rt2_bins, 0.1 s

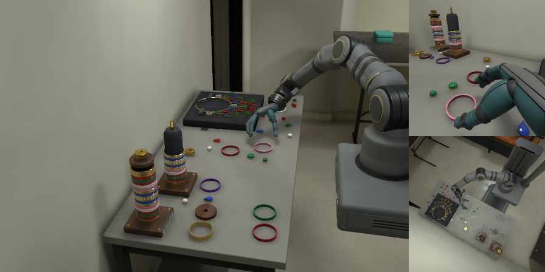R 398 -257 43, -14 73 -67, 96 28 10, 69, tips 13 -1 105, 18 80 106, 3 80 106. Base. Camera 262 980 709, 23 -85 -48, -97 -24 -4

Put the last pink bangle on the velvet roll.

0 127 133 124 128 128 128 39 128 128 128 128 128 128 128 128 128 128 128 128
